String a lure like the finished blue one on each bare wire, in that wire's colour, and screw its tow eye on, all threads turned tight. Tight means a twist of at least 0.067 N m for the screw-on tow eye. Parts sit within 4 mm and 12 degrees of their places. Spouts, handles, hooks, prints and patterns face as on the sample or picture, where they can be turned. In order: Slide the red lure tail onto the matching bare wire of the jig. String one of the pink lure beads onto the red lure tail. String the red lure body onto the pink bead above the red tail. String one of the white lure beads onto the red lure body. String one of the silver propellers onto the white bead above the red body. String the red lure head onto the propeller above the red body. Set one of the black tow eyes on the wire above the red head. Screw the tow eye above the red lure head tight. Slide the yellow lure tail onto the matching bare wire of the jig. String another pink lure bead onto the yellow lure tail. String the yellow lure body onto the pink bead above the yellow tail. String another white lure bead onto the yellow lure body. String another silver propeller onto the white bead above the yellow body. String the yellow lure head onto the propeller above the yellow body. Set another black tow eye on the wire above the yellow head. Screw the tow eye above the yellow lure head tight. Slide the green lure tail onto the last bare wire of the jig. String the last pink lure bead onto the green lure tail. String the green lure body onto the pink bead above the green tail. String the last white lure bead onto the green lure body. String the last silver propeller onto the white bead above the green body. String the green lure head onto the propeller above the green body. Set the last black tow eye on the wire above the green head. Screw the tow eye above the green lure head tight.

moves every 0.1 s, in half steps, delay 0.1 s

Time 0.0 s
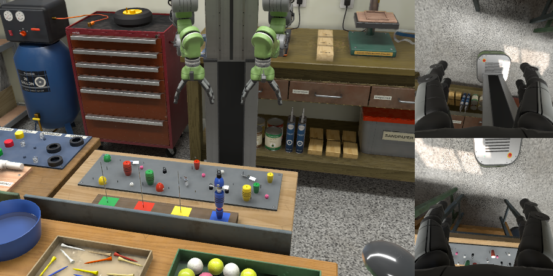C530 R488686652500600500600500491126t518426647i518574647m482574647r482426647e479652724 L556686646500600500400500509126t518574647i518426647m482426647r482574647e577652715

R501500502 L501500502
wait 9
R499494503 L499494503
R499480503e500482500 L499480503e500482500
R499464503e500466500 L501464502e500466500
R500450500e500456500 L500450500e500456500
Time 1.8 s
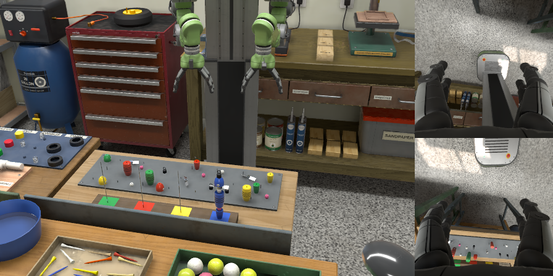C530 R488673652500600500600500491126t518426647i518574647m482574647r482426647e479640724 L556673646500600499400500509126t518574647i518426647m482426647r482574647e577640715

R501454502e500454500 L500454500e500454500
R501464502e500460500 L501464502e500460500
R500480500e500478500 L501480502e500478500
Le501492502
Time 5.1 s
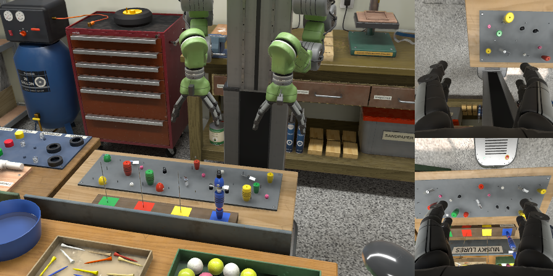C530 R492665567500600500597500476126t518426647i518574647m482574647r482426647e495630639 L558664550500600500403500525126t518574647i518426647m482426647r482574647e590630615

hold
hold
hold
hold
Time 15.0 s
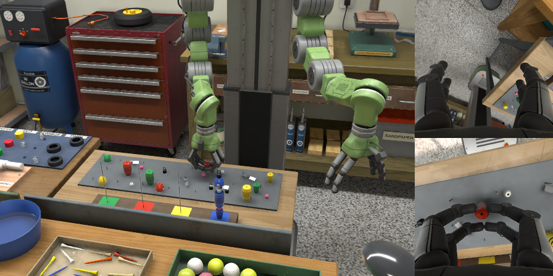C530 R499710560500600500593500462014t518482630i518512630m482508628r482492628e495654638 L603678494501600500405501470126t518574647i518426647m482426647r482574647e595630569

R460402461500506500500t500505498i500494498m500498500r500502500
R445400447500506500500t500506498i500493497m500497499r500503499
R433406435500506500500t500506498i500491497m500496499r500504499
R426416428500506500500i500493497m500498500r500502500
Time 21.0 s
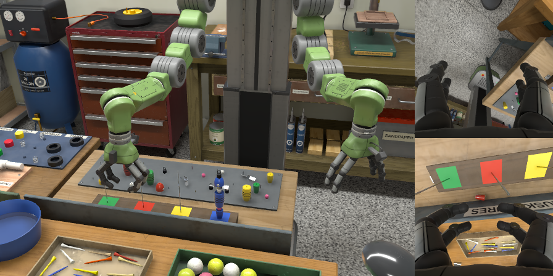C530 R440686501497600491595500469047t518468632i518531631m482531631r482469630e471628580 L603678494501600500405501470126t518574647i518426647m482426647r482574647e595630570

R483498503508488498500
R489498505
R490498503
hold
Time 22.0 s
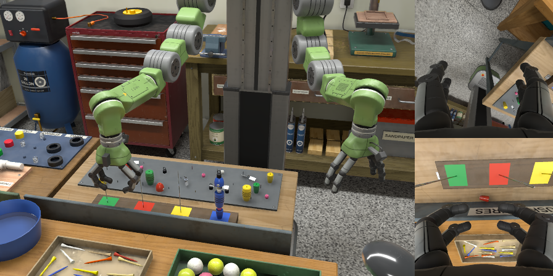C530 R436686501499600496597500476047t518468631i518531631m482531631r482469630e467621575 L603678494501600500405501470126t518574647i518426647m482426647r482574647e595630570

R502498503
hold
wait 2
R500506504e499502494 L499506503e500508496
R500520504e499516494 L499520503e500522496
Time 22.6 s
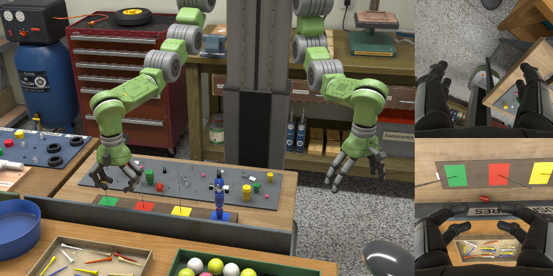C530 R436686501499600496597500476047t518468631i518531631m482531631r482469630e467621575 L603678494501600500405501470126t518574647i518426647m482426647r482574647e595630570

R502536503e499530494 L499538503e500536496
R501548502e499538494 L501550502e500544496
R501548502500500500500e499540494 L501550502e501546497
R499546503e499542494 L501546502e500546496
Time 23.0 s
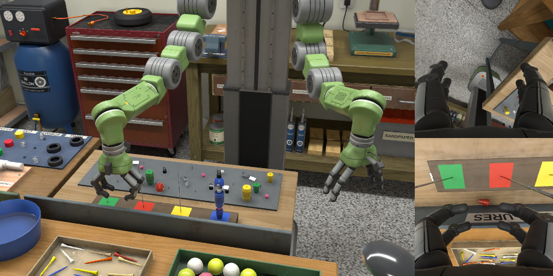C530 R436695501499600496597500476047t518468631i518531631m482531631r482469630e467627575 L603687494501600500405501470126t518574647i518426647m482426647r482574647e595637570

R499542503e500544496 L499542503e500544496
R500544504e500544496 L499544503e500546496
R502546503e500544496 L499546503e500546496
R502544503e500544496 L499544503e500546496
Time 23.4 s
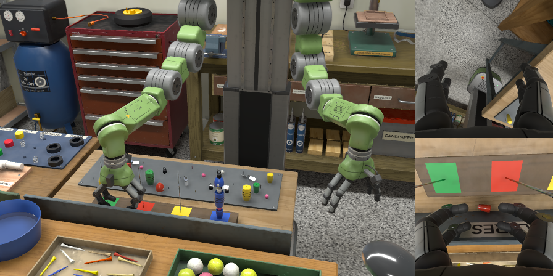C530 R436704501499600496597500476047t518468631i518531631m482531631r482469630e467637575 L603697494501600500405501470126t518574647i518426647m482426647r482574647e595646570

R501538502e500542496 L499538503e500542496
R499528503e498536497 L501528502e500536496
Re498520497
hold
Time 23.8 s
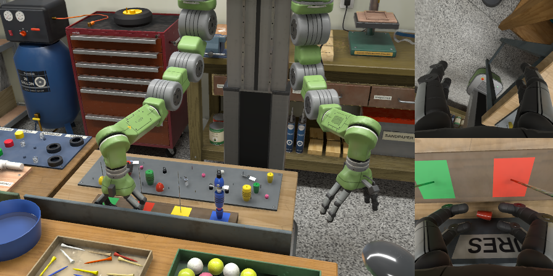C530 R436712501499600496597500476047t518468631i518531631m482531631r482469630e467646575 L603704494501600500405501470126t518574647i518426647m482426647r482574647e595655570

hold
hold
hold
R501500502
R502502499
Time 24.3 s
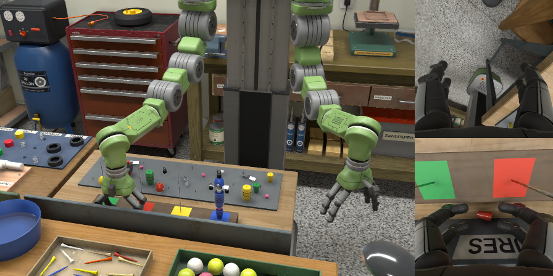C530 R436712501499600496597500476047t518468631i518531631m482531631r482469630e467647575 L603704494501600500405501470126t518574647i518426647m482426647r482574647e595656569

R501506497
R502506496
R501508497
R502508499
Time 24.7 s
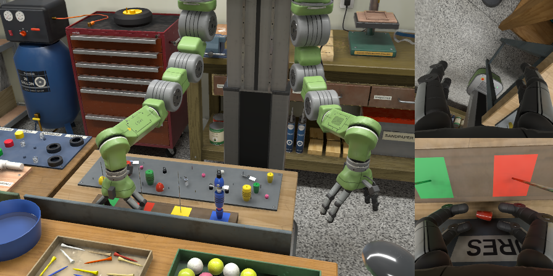C530 R436713500499600496597500476047t518468631i518531631m482531631r482469630e467646574 L603704494501600500405501470126t518574647i518426647m482426647r482574647e595656569

R501510502
R500512504
R500512504
R499510503
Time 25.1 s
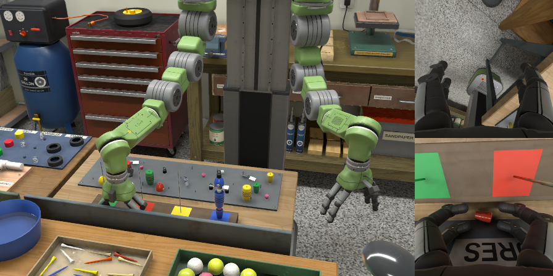C530 R437715499499600496597500476047t518468631i518531631m482531631r482469630e467646573 L603704494501600500405501470126t518574647i518426647m482426647r482574647e595656569

R499510503
R500510504
R502510503
R502512503t500501500
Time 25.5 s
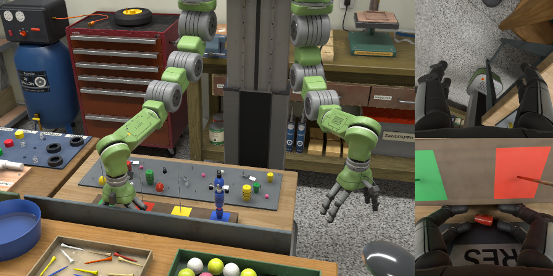C530 R436718499499600496597500476047t518468631i518531631m482531631r482469630e467646573 L603704494501600500405501470126t518574647i518426647m482426647r482574647e595656569

R500512504
R500510504
R500508504
R500506504
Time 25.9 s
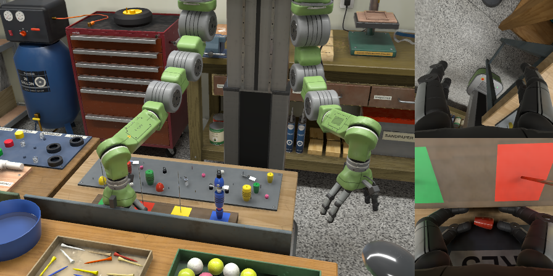C530 R436720499499600496597500476047t518469631i518531631m482531631r482469630e467646573 L603704494501600500405501470126t518574647i518426647m482426647r482574647e595656569

hold
hold
Rt500502500i500498500m500497500r500503500
Rt500507500i500492500m500491500r500508500
R501502506t500512500i500488500m500488500r500512500
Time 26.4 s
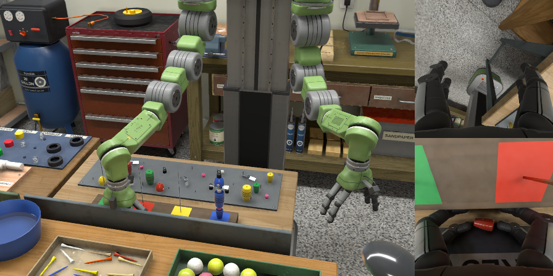C530 R436721499499600496597500476046t518469631i518531630m482531631r482469630e466646572 L603704494501600500405501470126t518574647i518426647m482426647r482574647e595656569

Rt500511500i500488500m500489500r500511500
Rt500501499i500498499m500498498r500502499
Rt500499499i500498498m500496497r500504497
Rt500501498i500496497m500492495r500507496
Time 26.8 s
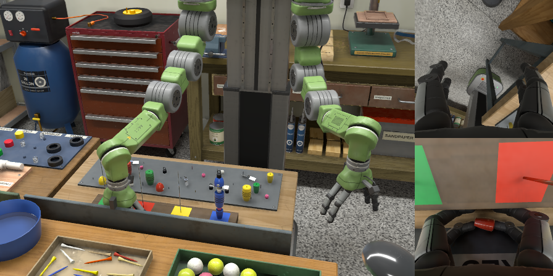C530 R436721499499600496597500476026t518479630i518521630m482523631r482477631e466646573 L603704494501600500405501470126t518574647i518426647m482426647r482574647e595656569

Rm500492496
R500498504t500505499i500494499m500490497r500510497
Rt500505499i500494499m500493499r500507498
Rt500505499i500494499r500505499
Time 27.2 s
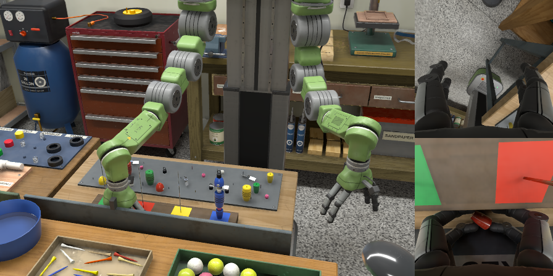C530 R436721499499600496597500476022t518480629i518519628m482516627r482483628e466646572 L603704493501600500405501470126t518574647i518426647m482426647r482574647e595656569

Rt500504499i500494498m500496499r500504499
Rt500505499i500495499m500495499r500504500
Rt500504500i500497500m500496499r500502500
Rt500502501i500501502m500497500r500500502
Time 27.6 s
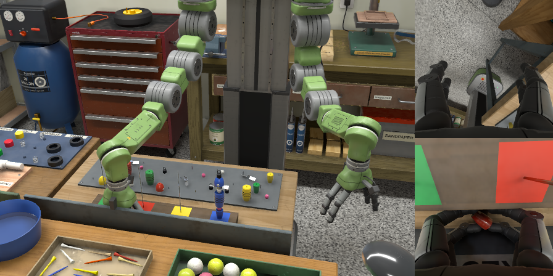C530 R436721499499600496597500476013t518484628i518513627m482513628r482488627e466646572 L603704494501600500405501470126t518574647i518426647m482426647r482574647e595656569

Rt500500501i500503503m500498500r500498502
Ri500504502m500499500
R502496503t500499501r500498501
R502490503i500503501m500500501r500497501
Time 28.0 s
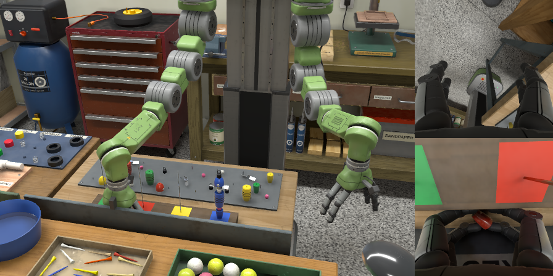C530 R436721499499600496597500476014t518485629i518514629m482514629r482488629e466646573 L603704494501600500405501470126t518574647i518426647m482426647r482574647e595656569

R502478503m500501501
R502470503i500502501
R502464503t500501500i500500501m500499500r500500501 L500498504
R501464506501500502500i500499500
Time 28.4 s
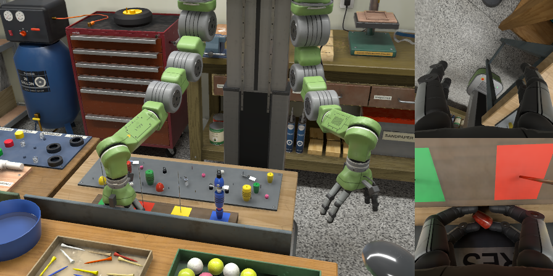C530 R436718499499600496597500476017t518483630i518517630m482515630r482485629e467646573 L603704493501600500405501470126t518574647i518426647m482426647r482574647e595656569

R501470506
R501478509
R502488508
R501492506
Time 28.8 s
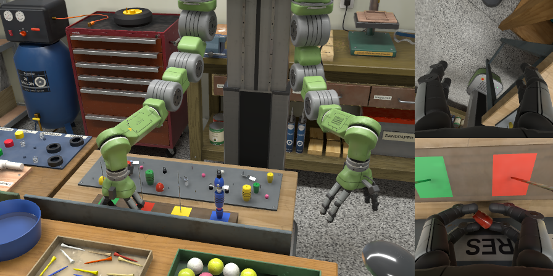C530 R437712500499600496597500476016t518484630i518516630m482514630r482485630e467646574 L603704494501600500405501470126t518574647i518426647m482426647r482574647e595656569

hold
R500498504
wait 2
R499494503 L501496502
R499484503e498480497 L501484502e500484496
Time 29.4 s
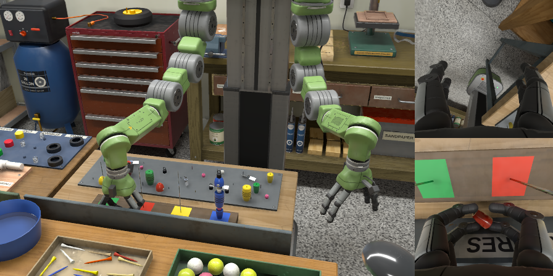C530 R437712500499600496597500476016t518484630i518516630m482514630r482485630e467646574 L603704494501600500405501470126t518574647i518426647m482426647r482574647e595656570

R499468503e498464497 L499468503e500468496
R502452503e498452497 L499452503e500454496
R503444505e499448498 L500444504e500450496
R502442503e498446497 L502442503e500448496
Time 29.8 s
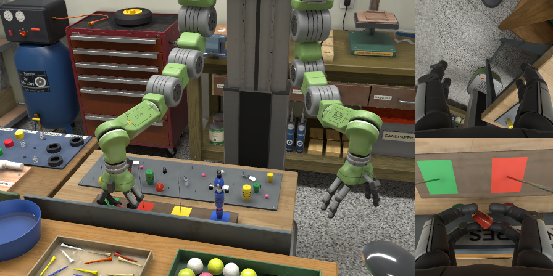C530 R437706500499600497597500476016t518484630i518516630m482514630r482485630e467641574 L603698494501600500405501470126t518574647i518426647m482426647r482574647e595650569

R500448504e498448497 L499448503e500450496
R499448503e498448497 L498450501e500450496
R499450503e498448497 L500450500e500452496
R501452502e498450497 L501452502e500452496
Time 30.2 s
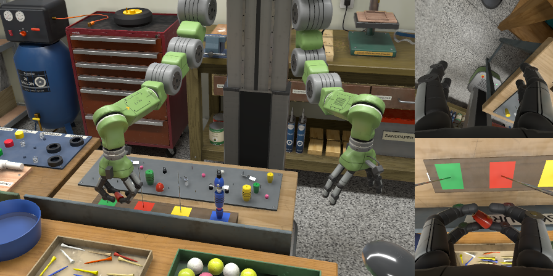C530 R437695501499600497597500476016t518484630i518516630m482514630r482485630e467630574 L603687494501600500405501470126t518574647i518426647m482426647r482574647e595640569

R502456503e498452497 L500458504e501456497
R502466503e498456497 L500468504e499462498
R500482504e498470497 L499482503
Re498488497
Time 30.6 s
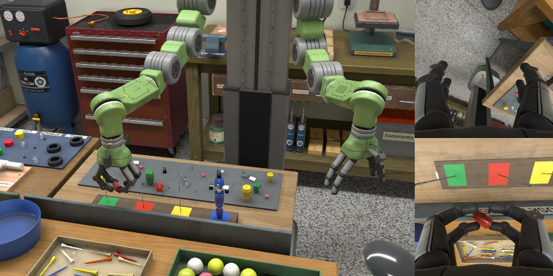C530 R437686500499600496597500476016t518484630i518516630m482514630r482485630e467621574 L603679494501600500405501470126t518574647i518426647m482426647r482574647e595631570

hold
L501498502
hold
R502496503
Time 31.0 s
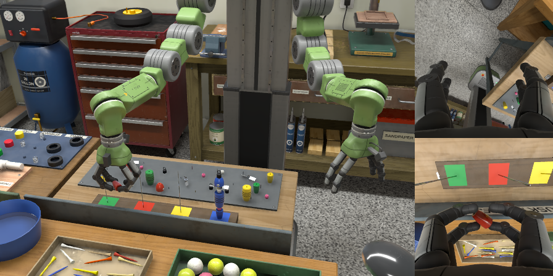C530 R437686500499600497597500476016t518484630i518516630m482514630r482485630e467620574 L603678494501600500405501470126t518574647i518426647m482426647r482574647e595630570

R503484505
R505468504499500498500
R512452509499504498500
R522440517500508500500
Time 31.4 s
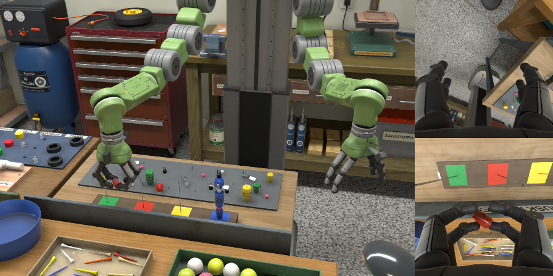C530 R437683501499600496597500476016t518484630i518516630m482514630r482485630e468620575 L603678494501600500405501470126t518574647i518426647m482426647r482574647e595630570

R542442531500508500500
R558450542500510500500
R573470551502512499500
R578486556502512499500
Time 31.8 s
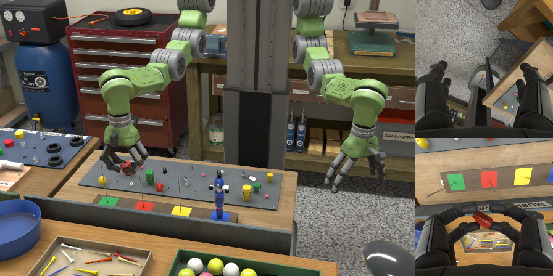C530 R445672506499600495596500471016t518484630i518516630m482514630r482485630e472622580 L603678494501600500405501470126t518574647i518426647m482426647r482574647e595630570

R583504555502512499500
R583516555502512499500
R582528551502512499500
R579540546502512499500
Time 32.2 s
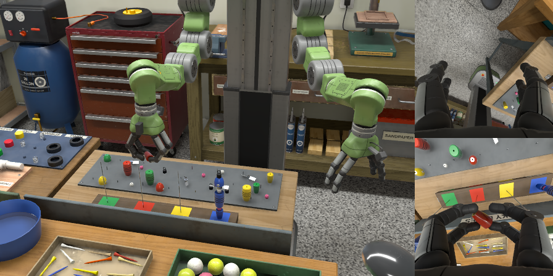C530 R461671516498600495593500462016t518484630i518516630m482514630r482485630e482630592 L603678494501600500405501470126t518574647i518426647m482426647r482574647e595630570

R578550539502512499500
R574558537502512499500
R569564533502512499500
R566568528502512499500
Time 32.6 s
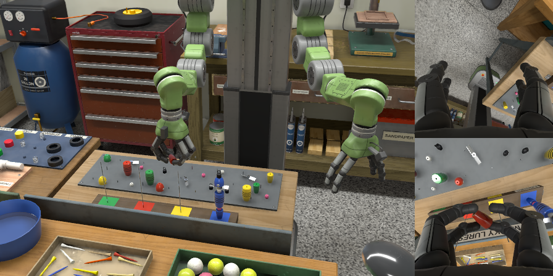C530 R477681525498600496589500454016t518484630i518516630m482514630r482485630e489639601 L603678494501600500405501470126t518574647i518426647m482426647r482574647e595630569

R561572524500512500500
R557578521499512498500
R550580521499512498500
R542580519499512498500
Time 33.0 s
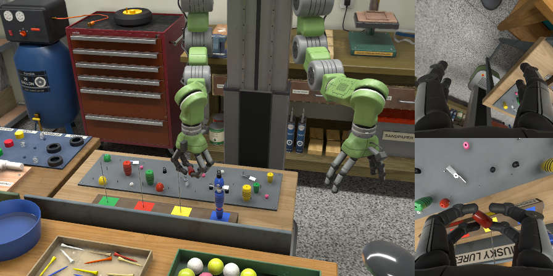C530 R490696530497600497585500447016t518484630i518516630m482514630r482485630e494647608 L603678494501600500405501470126t518574647i518426647m482426647r482574647e595630569

R532574514499510498500
R522568510
R511552507500502500500
R506540506
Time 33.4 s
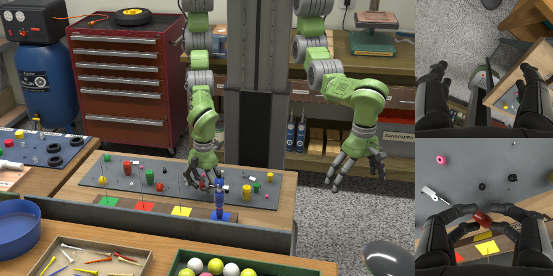C530 R497712532498600497581500441016t518484630i518516630m482514630r482485630e496653611 L603678494501600500405501470126t518574647i518426647m482426647r482574647e595630569

R502524503
R499514503
R497506502497500499500
hold
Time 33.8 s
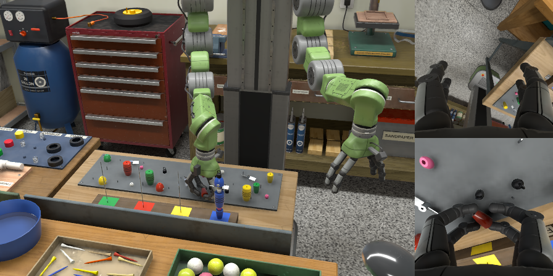C530 R498719533497600497581500441016t518484630i518516630m482514630r482485630e496654612 L603678494501600500405501470126t518574647i518426647m482426647r482574647e595630569

hold
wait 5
Rm500499500
R497500502m500499500
Rt500499500i500501500m500501500r500499500
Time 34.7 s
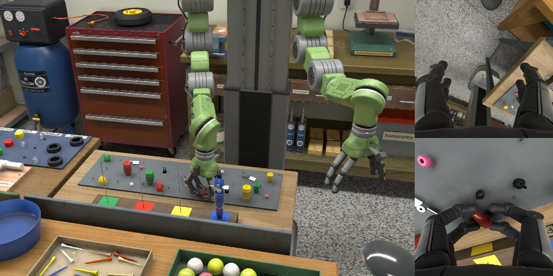C530 R498719533498600496580500441016t518484630i518516630m482514630r482485630e496654612 L603678494501600500405501470126t518574647i518426647m482426647r482574647e595630569

Rt500498500i500502500m500502500r500498500
Rt500497500i500503500m500503500r500497500
Rt500497500i500504500m500503500r500496500
Rt500495500i500505500m500507500r500493500
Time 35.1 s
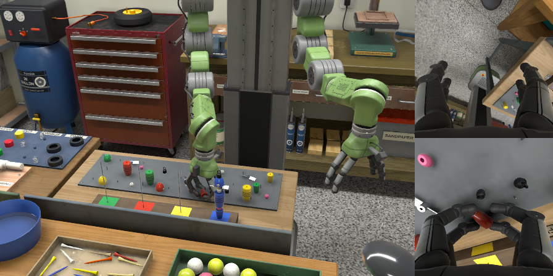C530 R498719533498600496580500441019t518482630i518517630m482516630r482484630e496655612 L603678494501600500405501470126t518574647i518426647m482426647r482574647e595630569

R501498502
Ri500503500
hold
hold
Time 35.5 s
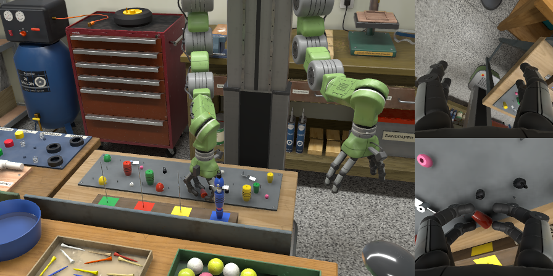C530 R498719532498600496580500441028t518478630i518522630m482522630r482478630e496654612 L603678494501600500405501470126t518574647i518426647m482426647r482574647e595630569

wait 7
R499496503
R499490503
R499480503
R498472501
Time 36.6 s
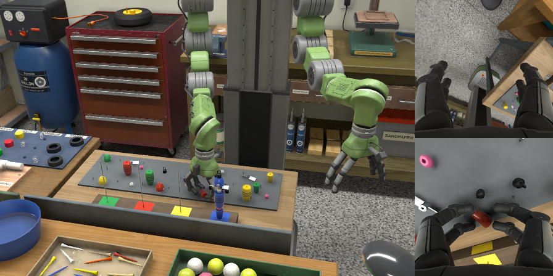C530 R498718533498600496580500441030t518477630i518523630m482523630r482477630e496654612 L603678494501600500405501470126t518574647i518426647m482426647r482574647e595630569

R498470501
R499476503
R499482503
hold
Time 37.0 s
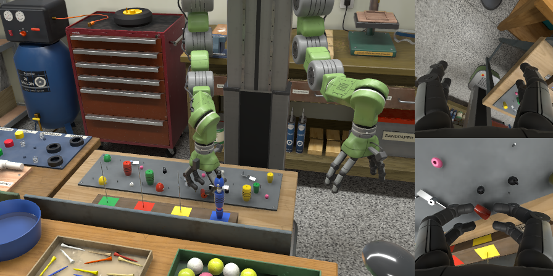C530 R498713533498600496581500441030t518477630i518523630m482523630r482477630e496653612 L603678494501600500405501470126t518574647i518426647m482426647r482574647e595630569

hold
hold
R500496500502494499500
R498494497502486499500
R498490492502476499500
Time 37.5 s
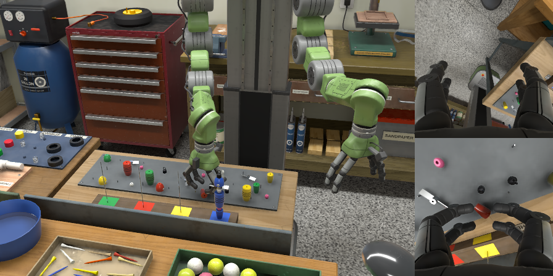C530 R498712532498600497581500442030t518477630i518523630m482523630r482477630e496653612 L603678494501600500405501470126t518574647i518426647m482426647r482574647e595630569

R498488492502468499500
R497486488503458498500e499482479
R496486486503454498500
R497490483502452499500
